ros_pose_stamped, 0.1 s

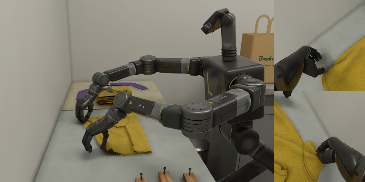R 706 -137 15, 2 0 -100, 81 59 2, 0, tips 15 49 120, 20 58 126, 4 57 125, -13 51 122, -28 53 109. L 648 168 34, 6 0 -100, -100 -3 -6, 32, tips 14 -23 125, 22 -70 125, 4 -70 125, -13 -70 122, -28 -72 109. Base. Camera 607 1147 587, -12 -94 -31, -99 12 1
right_pose: {position: {x: 0.7060, y: -0.1365, z: 0.0149}, orientation: {x: 0.454, y: 0.891, z: 0.007, w: 0.010}}
right_gripper: {position: 0.0000}
right_thumb: {thumb_x: 0.0146, thumb_y: 0.0489, thumb_z: 0.1201}
right_index: {index_x: 0.0203, index_y: 0.0575, index_z: 0.1256}
right_middle: {middle_x: 0.0035, middle_y: 0.0571, middle_z: 0.1248}
right_ring: {ring_x: -0.0128, ring_y: 0.0515, ring_z: 0.1217}
right_little: {little_x: -0.0281, little_y: 0.0531, little_z: 0.1089}
left_pose: {position: {x: 0.6475, y: 0.1679, z: 0.0344}, orientation: {x: -0.718, y: 0.695, z: -0.023, w: 0.021}}
left_gripper: {position: 0.0318}
left_thumb: {thumb_x: 0.0138, thumb_y: -0.0232, thumb_z: 0.1248}
left_index: {index_x: 0.0220, index_y: -0.0703, index_z: 0.1249}
left_middle: {middle_x: 0.0041, middle_y: -0.0697, middle_z: 0.1253}
left_ring: {ring_x: -0.0128, ring_y: -0.0697, ring_z: 0.1218}
left_little: {little_x: -0.0276, little_y: -0.0720, little_z: 0.1094}
base: {forward: 0.0000, left: 0.0000, turn_left: 0.000}

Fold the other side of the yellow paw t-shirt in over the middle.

right_pose: {position: {x: 0.7054, y: -0.1377, z: 0.0117}, orientation: {x: 0.458, y: 0.889, z: 0.005, w: 0.009}}
right_thumb: {thumb_x: 0.0205, thumb_y: 0.0765, thumb_z: 0.1028}
right_index: {index_x: 0.0197, index_y: 0.0336, index_z: 0.1144}
right_middle: {middle_x: 0.0047, middle_y: 0.0450, middle_z: 0.1190}
right_ring: {ring_x: -0.0128, ring_y: 0.0514, ring_z: 0.1217}
right_little: {little_x: -0.0280, little_y: 0.0531, little_z: 0.1089}
left_pose: {position: {x: 0.6476, y: 0.1677, z: 0.0344}, orientation: {x: -0.718, y: 0.695, z: -0.023, w: 0.021}}
left_gripper: {position: 0.0307}
left_thumb: {thumb_x: 0.0144, thumb_y: -0.0237, thumb_z: 0.1248}
left_index: {index_x: 0.0212, index_y: -0.0694, index_z: 0.1258}
left_middle: {middle_x: 0.0041, middle_y: -0.0698, middle_z: 0.1253}
left_ring: {ring_x: -0.0127, ring_y: -0.0697, ring_z: 0.1218}
left_little: {little_x: -0.0276, little_y: -0.0721, little_z: 0.1094}
